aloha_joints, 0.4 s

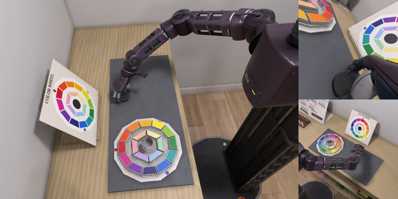R joints 64 46 -93 66 105 -29 -36, 570 -224 21, 1 0 -100, 74 67 1, 50, tips 13 8 105, 20 70 106, 5 71 105, -8 34 55, -18 33 50. Torso joints 735. Base. Camera 485 441 893, -4 -59 -81, -100 8 -2
[1.120, 0.797, -1.626, 1.158, 1.832, -0.512, -0.635, 0.62, 0.013, 0.008, 0.105, 0.020, 0.070, 0.106, 0.005, 0.071, 0.105, -0.008, 0.034, 0.055, -0.018, 0.033, 0.050, 0.735, 0.000, 0.000, 0.000]

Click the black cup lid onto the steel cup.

[1.119, 0.795, -1.626, 1.155, 1.833, -0.514, -0.635, 0.39, 0.014, 0.021, 0.104, 0.019, 0.063, 0.106, 0.005, 0.065, 0.104, -0.008, 0.034, 0.053, -0.018, 0.033, 0.048, 0.735, 0.000, 0.000, -0.001]
